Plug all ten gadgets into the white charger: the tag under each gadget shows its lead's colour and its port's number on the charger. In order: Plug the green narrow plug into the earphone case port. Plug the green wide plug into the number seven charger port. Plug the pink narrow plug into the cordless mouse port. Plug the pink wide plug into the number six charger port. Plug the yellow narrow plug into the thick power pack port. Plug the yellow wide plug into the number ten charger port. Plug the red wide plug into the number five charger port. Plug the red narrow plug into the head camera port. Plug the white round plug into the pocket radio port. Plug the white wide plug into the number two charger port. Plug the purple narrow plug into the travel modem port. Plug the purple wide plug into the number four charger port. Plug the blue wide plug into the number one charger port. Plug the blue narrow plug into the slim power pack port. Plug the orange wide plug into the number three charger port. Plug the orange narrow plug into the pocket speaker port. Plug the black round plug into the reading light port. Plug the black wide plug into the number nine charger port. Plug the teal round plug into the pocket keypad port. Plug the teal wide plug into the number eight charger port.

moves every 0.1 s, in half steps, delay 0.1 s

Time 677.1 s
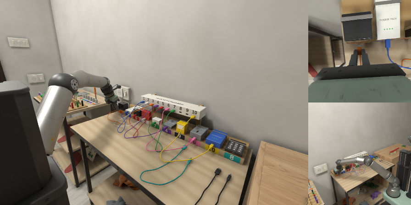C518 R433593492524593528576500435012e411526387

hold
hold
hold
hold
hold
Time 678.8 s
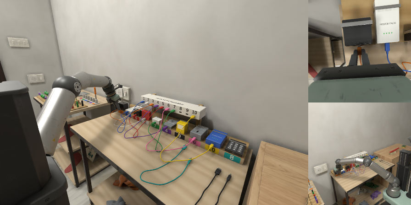C518 R435593494524593527576499435012e412529389

R518500522509500494500
R515500517507500497500
R511500515504500499500
R508500510504500499500
R505500505504500499500
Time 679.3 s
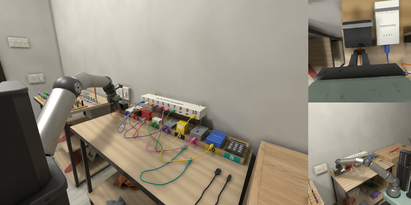C518 R436593495524593528576499435012e412530390

R502500502502500498500
R500500500
R500500500500500500500
hold
hold
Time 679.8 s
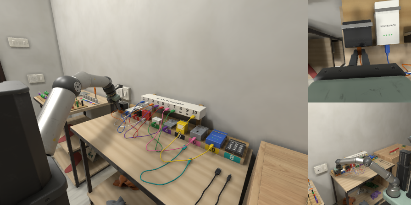C518 R436593495524593528576500435012e412529389

R500500500500500500511
hold
hold
hold
R498498498
R493482493
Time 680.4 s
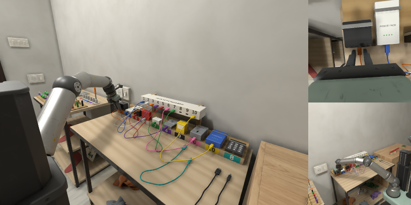C518 R436593495524593528576500435023e412529389

R490464481500500500506
R492458458500502500500
R504460433500504498500
R528466416
R547476410500504500500
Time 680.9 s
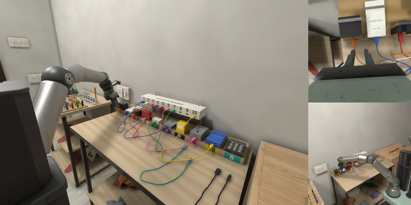C518 R437583481526592528575500434029e411515376

R558480408500504500500
R559482410500504498500
R565486411500506498500
R565490413500506500500
R569494414500506500500
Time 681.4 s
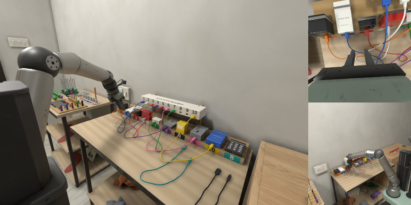C518 R454579456528592528572500430029e415502355

R572498417500506498500
R576502420500506498500
R578504420500506498500
R575506422500506498500
R575506422500506498500
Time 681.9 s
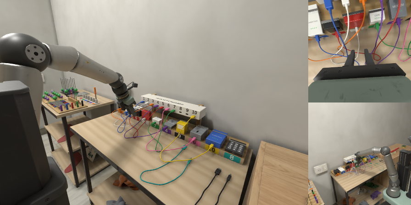C518 R475579433531591528568500426029e419497340

R577506422500506498500
R578506420500506498500
R575506422500506498500
R575506422500506498500
R577506422500506498500
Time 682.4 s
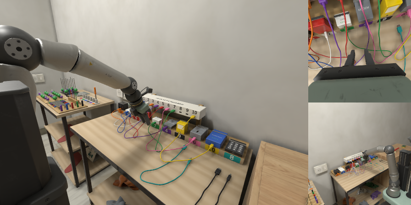C518 R496581411534590527563499423029e422495332

R578508420500506498500
R577508422502506498500
R577506422502506498500
R575508422500506498500
R575506422500506498500
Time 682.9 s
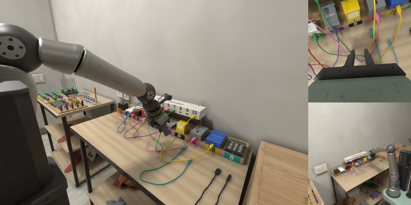C518 R518583389536589526559500419029e426495330

R577506422500506498500e533506501
R579508423500506498500
R581510423500506500500
R582508429500506498500
R586510432500506498500
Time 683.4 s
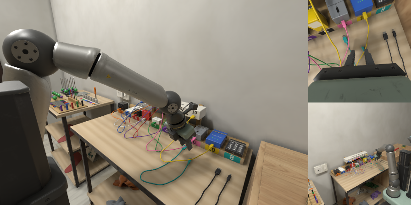C518 R540585368539589525554500416029e437498332

R587512434502504498500
R589514437502504498500
R586516438500504498500
R578522449
R565526460500502498500
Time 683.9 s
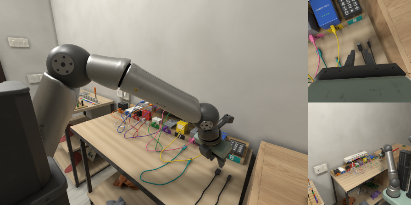C518 R564590351540588524552500414029e456506334

R543528480
R519526496500502500500
R506514501
hold
hold
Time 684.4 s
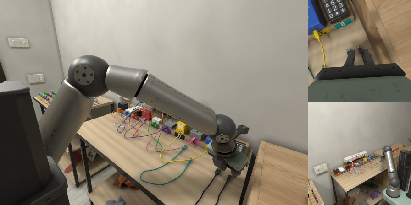C518 R570595348540588524551500414029e462509335

hold
hold
R500508500490486498494
R502514500482474498493
R504516501478470499500
R502516500480472498500
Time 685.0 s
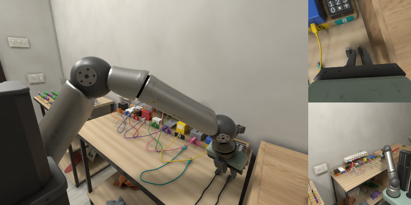C518 R570597348538590520564490424022e464511336

R500524502486480499500
R500526500492490500500
R500518500496496499500
hold
R500506500500500500478
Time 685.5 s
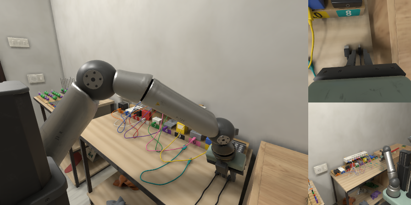C518 R570601348537591517571484431022e466512337

hold
hold
hold
R498494498
R495474493
R483454503
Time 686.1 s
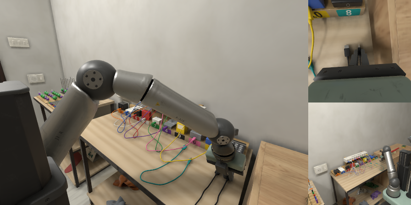C518 R570600348537591517571484432009e464511336

R466444526502500502500
R451448549503498505500
R441454565503498505500
R435460576503498505500
R434464580503498505500
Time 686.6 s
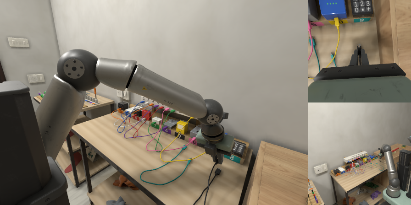C518 R558587360534592519572487432009e451504337

R434466580505498505500
R434468580505498505500
R434470580505496505500
R434474582505496505500
R434476582503498505500
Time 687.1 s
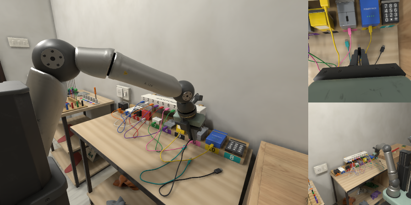C518 R540578382530592524574493433009e439500338

R432482584503498505500
R446508575505498505500
R469550559505498505500
R493576543
R508578530502498500500
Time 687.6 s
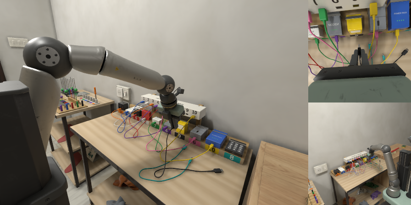C518 R526582402525593528575499434009e437501344

R517558524502498500500
R520530522
R515508515
R507502507
hold
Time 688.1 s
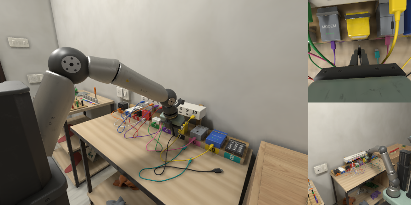C518 R530593407525593528576500435009e443505349

hold
hold
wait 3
R505498503
R513498507
R512500509
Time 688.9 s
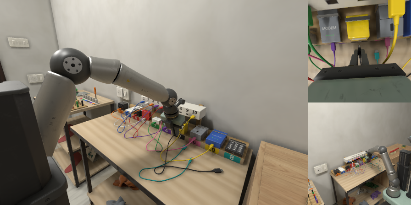C518 R531592408525593529576500435009e443505350

R511500508
R510500510
R510500512
R511498515502500498500
R513498515505500497500
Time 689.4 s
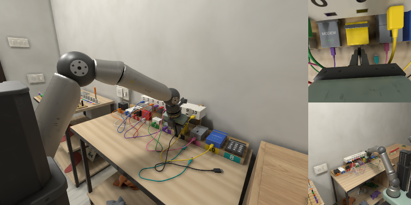C518 R534592411524593528576500435009e446507352

R513498517505500495500
R515498517507500493500
R513498515505500495500
R510496510500500498500
R507498507
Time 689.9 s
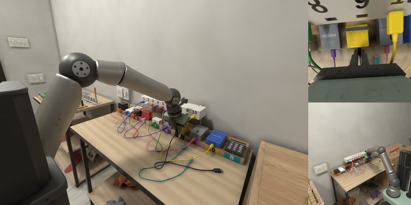C518 R535592412524593528576500435009e446508353

R502498502
R498498500502500498500
R496498497500500500500
R497498495
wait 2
R497498495500500502511
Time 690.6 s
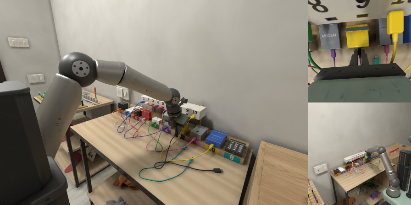C518 R535593412525592529576500435009e446507353

hold
hold
hold
R496492497
R492476490
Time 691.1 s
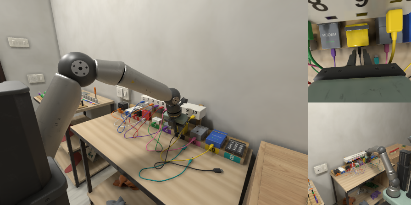C518 R534592411524593529576500435020e445507352

R482462478498500500514
R468452465498500502500
R468450448495500505503
R480452430493500507500
R504466421493500507500
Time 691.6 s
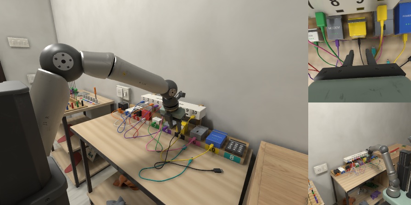C518 R528580401522594526576500435036e438501342

R534484417493500507500
R554502419490500508500
R558508418490500508500
R560512418490500508500
R560514418490500508500e556522497
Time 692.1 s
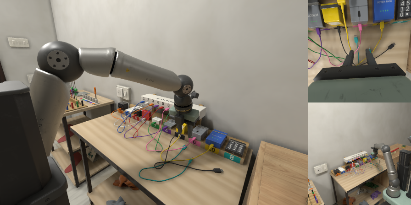C518 R539578378516597519576500435036e447503341

R557516420492500509500
R556516418493500507500
R551518429493500505500
R546516438495500503500
R534512452
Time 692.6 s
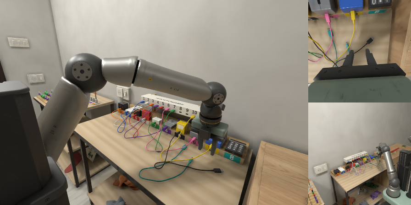C518 R554583357509599511576501435036e461510340

R523508466
R514504480
R506502493
hold
hold
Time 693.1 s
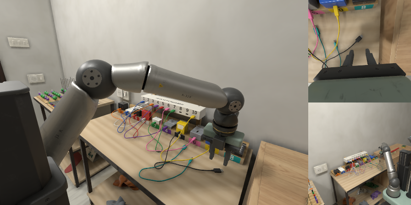C518 R559584350509599511576501435036e464512338

hold
hold
R505508513
R511516527500502500500
R511516527501514496500
R507508516502526492497
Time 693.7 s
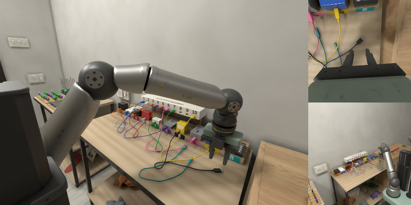C518 R560586354509599511575500434036e465513341

R504506509504532493500
R503506507504534491500
R501504506504534491500
R501504504504532491500
R504506503504532491500
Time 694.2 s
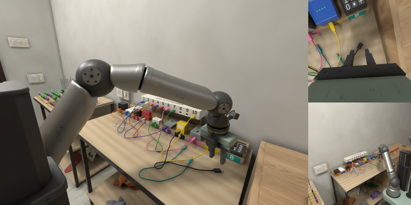C518 R561588356521597509551497414033e460511344

R501504504504534491500
R502504502504534493497
R502506500504532493500
R502508500504532491500
R500508500504534491500
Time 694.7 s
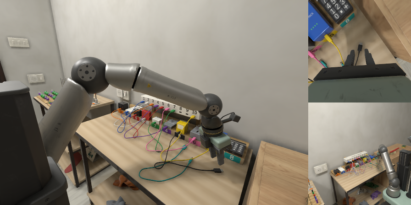C518 R562590357531595505521498402030e456510348

R502512500504532493500
R504518501502526492500
R506522501501514494500
R504524499
R504516499
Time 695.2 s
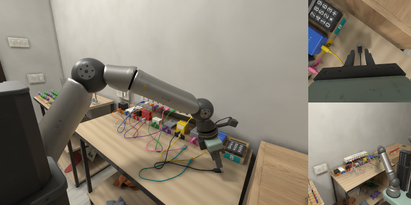C518 R563594357538593499498500400030e455512352

R502504500
hold
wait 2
R500516500500500502500
R500530500
R500532500
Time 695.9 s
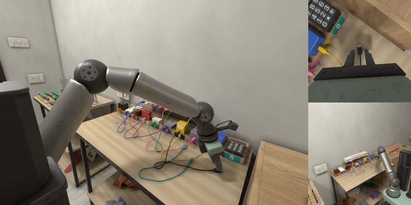C518 R563598357537593499498500400030e457513353

R498524500
R500514500
R500504500
R500504500500500500470
hold
